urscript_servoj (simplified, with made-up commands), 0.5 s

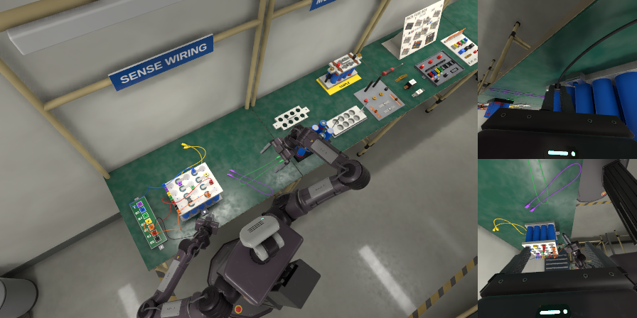R joints 32 146 -62 122 -19 68 46, 268 -420 285, 23 63 -74, -94 34 0, 110. L joints 46 43 -84 124 -30 -37 67, 352 -63 57, 30 -63 -72, 90 43 0, 11. Torso joints 672. Base. Camera 91 188 1560, 21 -37 -91, -78 -62 7
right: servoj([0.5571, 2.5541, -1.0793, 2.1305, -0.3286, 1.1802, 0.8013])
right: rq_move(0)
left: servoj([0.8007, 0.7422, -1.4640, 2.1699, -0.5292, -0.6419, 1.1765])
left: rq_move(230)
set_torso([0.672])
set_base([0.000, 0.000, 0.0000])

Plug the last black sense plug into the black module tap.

right: servoj([0.5583, 2.5556, -1.0805, 2.1344, -0.3282, 1.1771, 0.8010])
left: servoj([1.0669, 0.8486, -1.1706, 2.3835, -0.9570, -0.3848, 1.6549])
left: rq_move(255)
set_torso([0.673])
set_base([0.000, 0.000, 0.0001])
